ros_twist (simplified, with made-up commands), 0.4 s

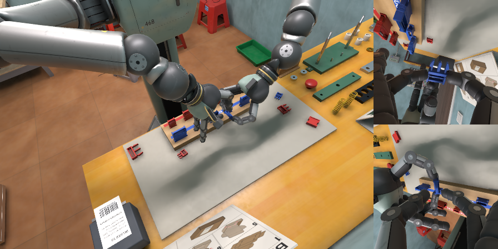R 530 -15 171, 1 58 -82, -1 -82 -58, 17, tips 0 -19 145, 23 101 130, 0 17 147, -23 98 133. L 526 5 132, 0 -80 -60, 98 13 -18, 24, tips 0 23 129, 23 -78 145, 0 -18 130, -23 -78 145. Base. Camera 841 -244 646, -56 20 -80, 48 87 -12

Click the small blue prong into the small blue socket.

right_twist: {linear: {x: 0.003, y: 0.029, z: -0.039}, angular: {x: -0.08, y: 0.12, z: 0.18}}
right_gripper: {position: 0.018}
right_thumb: {thumb_x: 0.000, thumb_y: 0.000, thumb_z: 0.000}
right_index: {index_x: 0.000, index_y: 0.000, index_z: 0.000}
right_middle: {middle_x: 0.000, middle_y: 0.000, middle_z: 0.000}
right_ring: {ring_x: 0.000, ring_y: 0.000, ring_z: 0.000}
left_twist: {linear: {x: 0.000, y: 0.000, z: 0.000}, angular: {x: 0.00, y: 0.00, z: 0.00}}
left_gripper: {position: 0.008}
left_thumb: {thumb_x: 0.000, thumb_y: 0.000, thumb_z: 0.000}
left_index: {index_x: 0.000, index_y: 0.000, index_z: 0.000}
left_middle: {middle_x: 0.000, middle_y: 0.000, middle_z: 0.000}
left_ring: {ring_x: 0.000, ring_y: 0.000, ring_z: 0.000}
cmd_vel: {linear: {x: 0.000, y: 0.000}, angular: {z: 0.000}}
